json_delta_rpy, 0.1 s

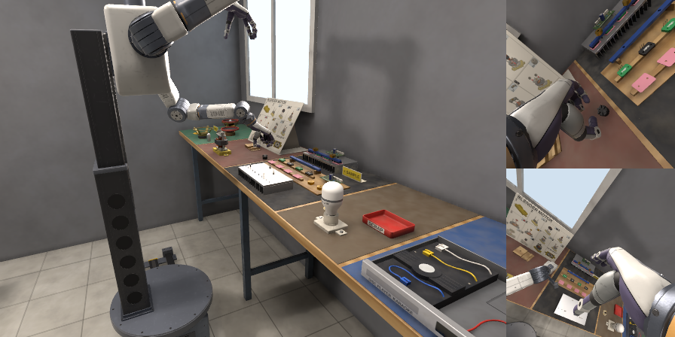R 449 47 1373, 0 0 -100, 100 0 0, 96, tips 15 -12 123, 21 106 124, 4 106 125, -13 107 122, -28 104 102. L 586 114 857, -1 0 -100, -98 21 1, 18, tips 17 -23 106, 18 -68 106, 6 -43 73, -10 -40 65, -21 -39 58. Camera -48 -1209 1237, 38 87 -31, 91 -40 -3

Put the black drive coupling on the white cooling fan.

{"left": {"position": {"x": 0.5, "y": -1.1, "z": -5.2}, "rotation": {"roll": 0.0, "pitch": 0.0, "yaw": 0.1}, "grip": 0.23, "thumb": {"thumb_x": -0.4, "thumb_y": 5.6, "thumb_z": 1.8}, "index": {"index_x": -1.0, "index_y": -6.3, "index_z": 2.1}, "middle": {"middle_x": 0.4, "middle_y": 0.0, "middle_z": 3.0}, "ring": {"ring_x": 0.0, "ring_y": 0.3, "ring_z": 3.0}, "little": {"little_x": 0.3, "little_y": 0.0, "little_z": 2.5}}}
